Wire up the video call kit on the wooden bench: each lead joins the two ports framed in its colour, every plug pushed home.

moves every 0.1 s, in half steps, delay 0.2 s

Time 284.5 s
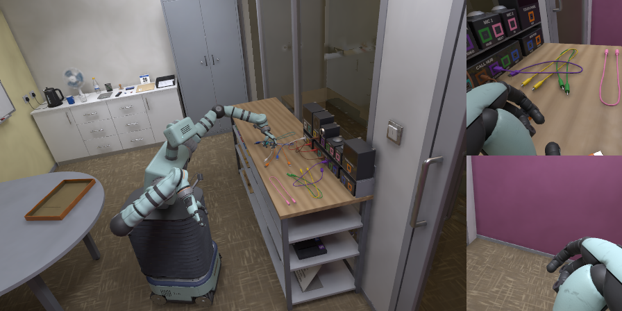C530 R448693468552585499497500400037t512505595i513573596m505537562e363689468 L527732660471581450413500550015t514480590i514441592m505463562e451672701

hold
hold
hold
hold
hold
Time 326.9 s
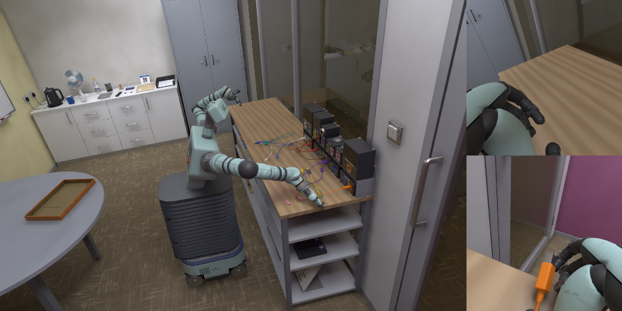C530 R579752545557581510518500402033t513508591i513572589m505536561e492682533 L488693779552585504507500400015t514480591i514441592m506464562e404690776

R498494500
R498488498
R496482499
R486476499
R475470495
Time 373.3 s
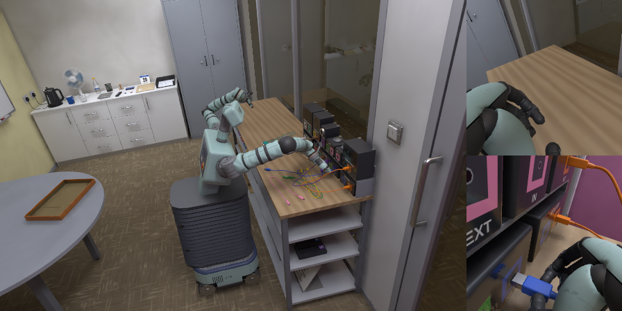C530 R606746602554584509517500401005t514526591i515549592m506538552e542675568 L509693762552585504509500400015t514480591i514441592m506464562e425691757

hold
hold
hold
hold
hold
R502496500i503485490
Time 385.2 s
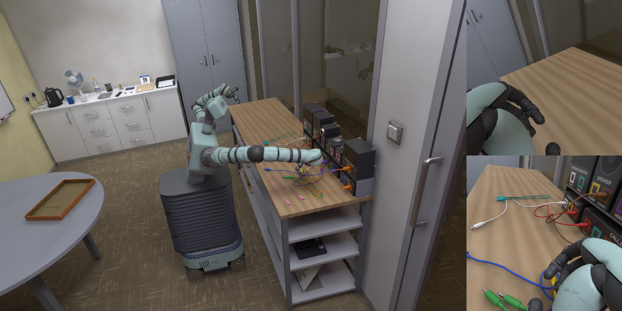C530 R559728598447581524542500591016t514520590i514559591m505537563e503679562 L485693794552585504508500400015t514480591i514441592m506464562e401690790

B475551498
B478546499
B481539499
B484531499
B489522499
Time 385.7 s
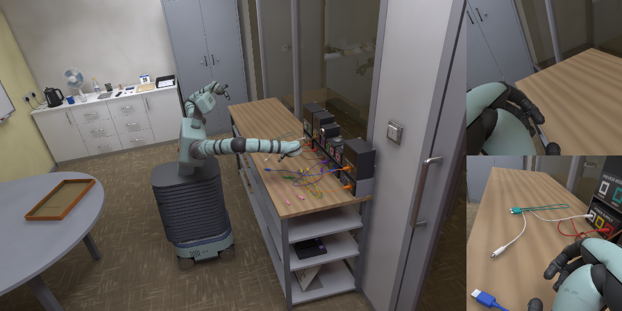C530 R538728626447581524542500591016t514520590i514559591m505537563e484679589 L465693822552585503507499400015t514480591i514441592m506464562e382690817

B494512500
hold
hold
hold
hold
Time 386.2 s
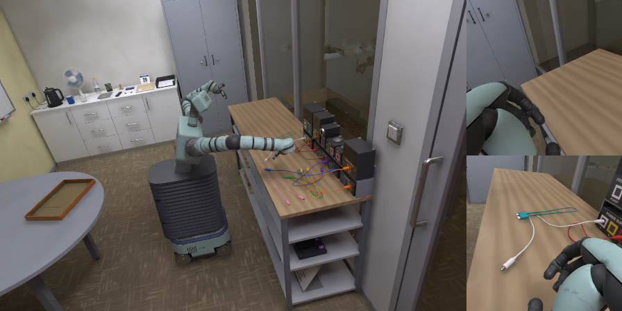C530 R532728633447581525542500591016t514520590i514559591m505537563e477679598 L460693829552585503507500400015t514480591i514441592m506464562e376690826

hold
hold
hold
hold
R495524497
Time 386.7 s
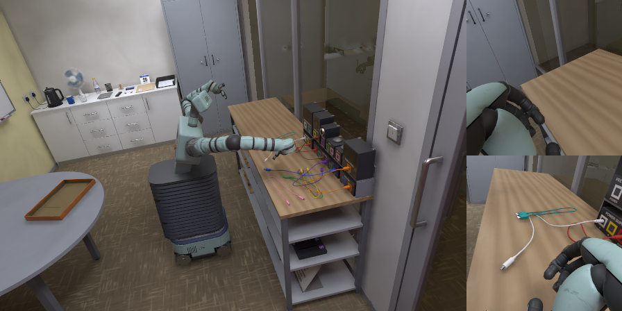C530 R532728633447581525542500591016t514520590i514559591m505537563e476679597 L459693829552585503507500400015t514480591i514441592m506464562e376690826

R493550495
R493558493
R495554493
R495532497
R496508499
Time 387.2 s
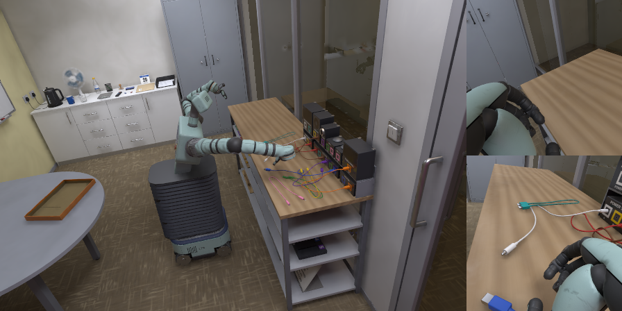C530 R532739632447581525542500591016t514520590i514559591m505537563e477682597 L460693829552585503507500400015t514480591i514441592m506464562e376690826

R496496501500498498500
hold
R496498501
R487506505500502500500
R475516509
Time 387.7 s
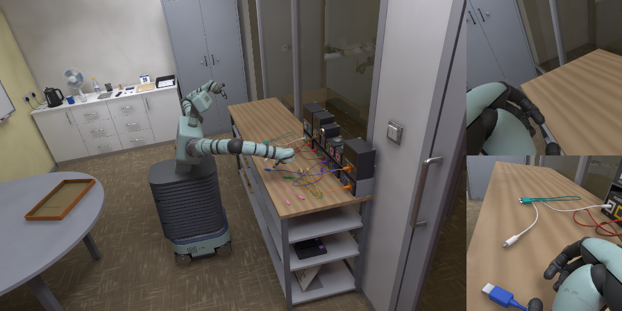C530 R531742632447581524541500591016t514520590i514559591m505537563e478684597 L460693829552585504507500400015t514480591i514441592m506464562e376690826

R466522515500504500500
R461526518
R464526515500502500500
R474526511500502500500
R485524507
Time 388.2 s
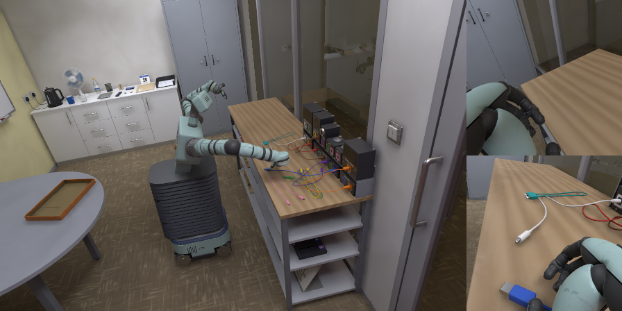C530 R524748635448581525544500590016t514520590i514559591m505537563e474683592 L460693829552585504507500400015t514480591i514441592m506464562e376690826

R492518501
R496512499
R498506498
hold
hold
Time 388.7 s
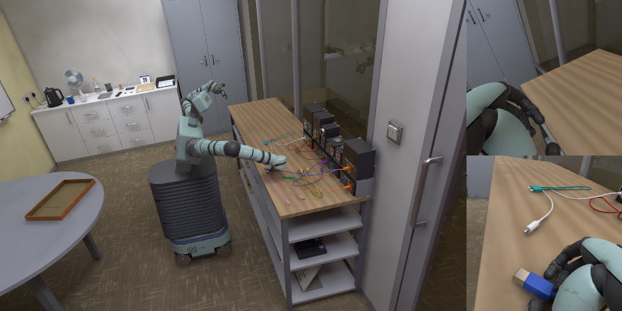C530 R521754636448581526544500590016t514520590i514559591m505537563e473684591 L460693829552585504507500400015t514480591i514441592m506464562e376690826

hold
R498500498500506500500t500504500i500495500
R498500498500514500500
R498500498500516500500i500495500
R498498498502514500500t500503500i501496500
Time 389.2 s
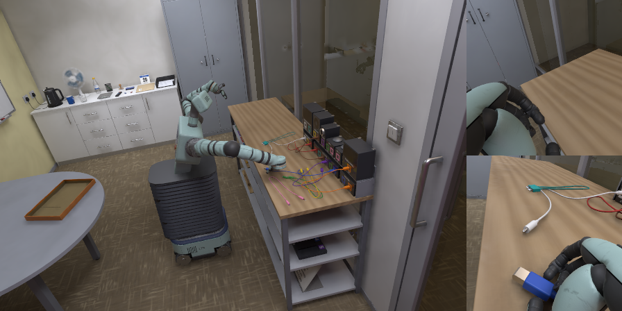C530 R521754636449581527547500588013t515521590i514557591m505537562e473684591 L460693829552585503507500400015t514480591i514441592m506464562e376690826

R498498498500510500500i501496500
R498498498500504500500t500502500i501496500
Rt500503500i500496500
Rt499498500i500496500
Rt500505498i501495498m500500499
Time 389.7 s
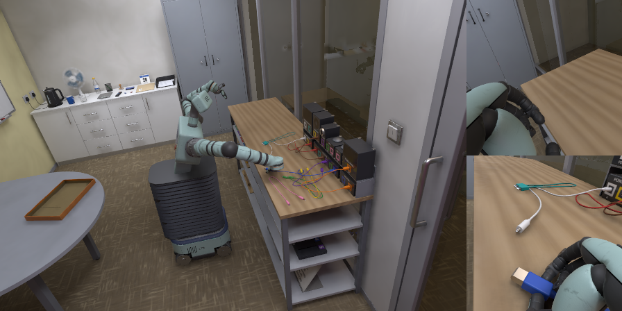C530 R521754636452581532555500584006t515525590i516551591m505537562e470683588 L460693829552585504507500400015t514480591i514441592m506464562e376690826

Rt502519490i504484489m500500498
Rt504529480i506477478m500500497
R498490500t504529479i506476477m500500497
R498480502t504527481i506477481m500500497
R502466498t503524485i504480486
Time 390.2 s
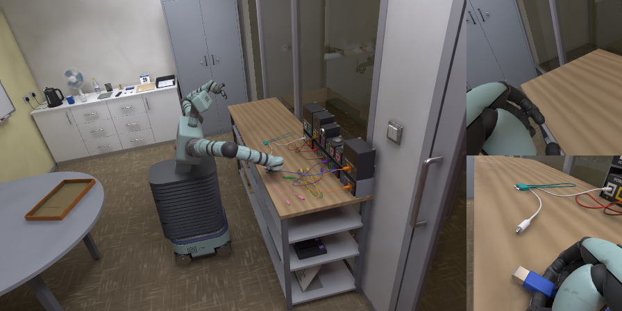C530 R521754636451581532555500584003t515527590i516548590m505537560e470683588 L460693829552585504507500400015t514480591i514441592m506464562e376690826

R507454493t503520488i504482490m500500497
R511450492t502516491i503485492
R513454492t502515491i503486492m500500497
R507470495i503485491
hold
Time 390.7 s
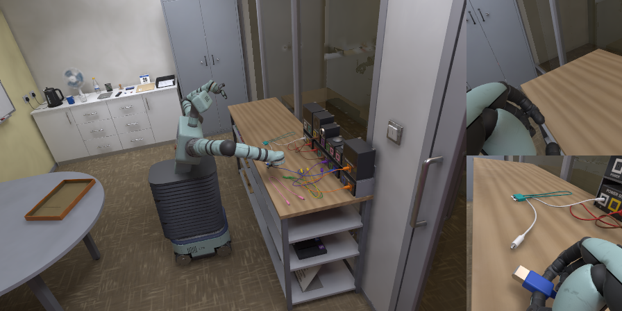C530 R523745635452581532555500584003t515528590i515549591m505537556e468681588 L460693829552585504507500400015t514480591i514441592m506464562e376690826

Rm500501498
hold
hold
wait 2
R498498502
hold
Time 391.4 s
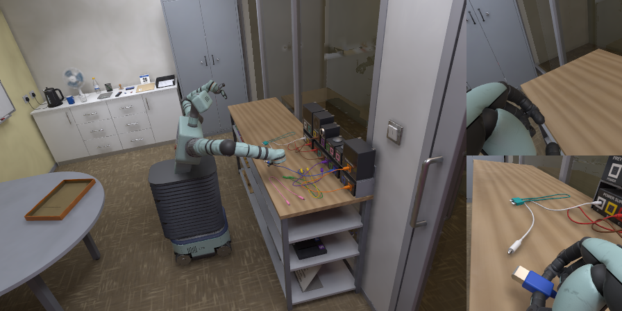C530 R524742635451581532555500584003t515527590i516549591m505538553e468680588 L460693829552585504507500400015t514480591i514441592m506464562e376690826

hold
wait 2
R498474498
R498452498
R496436501
R496424501
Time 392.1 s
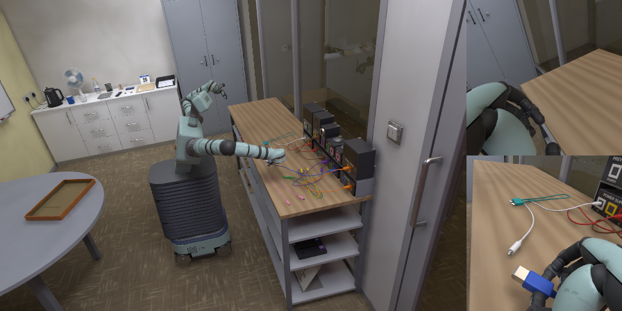C530 R525740635451581532555500584003t515527590i516549591m505538553e468679588 L460693829552585504507500400015t514480591i514441592m506464562e376690826

R498420500t502517490i503484489
R498426500t503520487i504481486
R498440500t504523485i505479484e500480510
R498456500t503520488i504482487m500500499
R498476500t502516491i503485491
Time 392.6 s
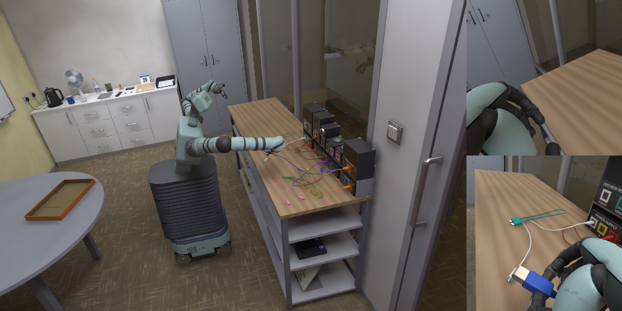C530 R524723635452582532555500584003t515527590i516549591m505538553e464673587 L460693829552585504507500400015t514480591i514441592m506464562e376690826

Rt502515491i503486491
hold
hold
B501498500
B506491500
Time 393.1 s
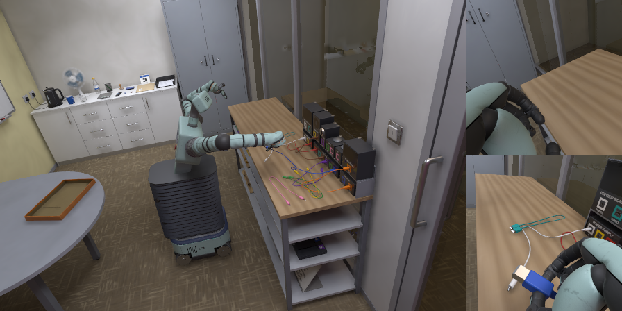C530 R524715635451581532555500584003t515527590i516548591m505538552e463671588 L460693829552585504507500400015t514480591i514441592m506464562e376690826

B512481500
B518471501
R504504489500500502500 B523462501
B528456501
B531451501
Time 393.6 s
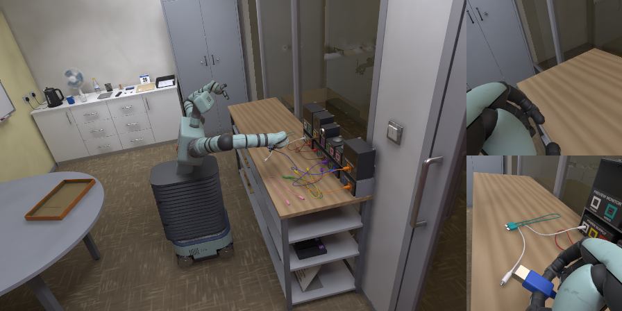C530 R530715629452582532555500584003t515527590i516548591m505538552e470671582 L465694823552585503507499400015t514480591i514441592m506464562e382690819

B533448501
B534446500
R498498498 B533446500
B531449501
B529453501
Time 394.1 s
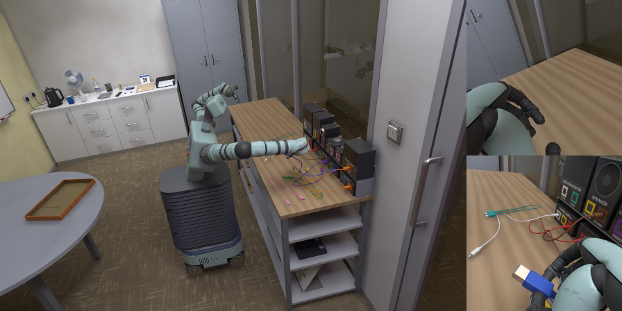C530 R552715605451581531554500584003t515527590i516548591m505538552e492671558 L487693799552585504508500400015t514480591i514441592m506464562e403690795

B526460500
B521467500
B515476501
B509486501
hold
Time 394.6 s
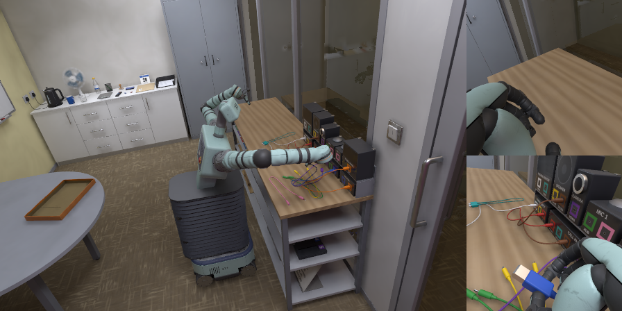C530 R572716583451581532554500584003t515527590i516548591m505538552e511671536 L506693777552586504508500400015t514480591i514441592m506464562e422691774

hold
hold
hold
hold
hold
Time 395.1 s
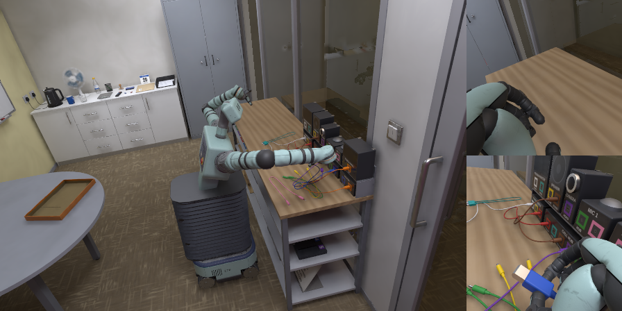C530 R574715581451581531554500584003t515527590i516548591m505538552e514671534 L508693775552585504508500400015t514480591i514441592m506464562e424691771

hold
hold
B500500498
B500500488
B501500471
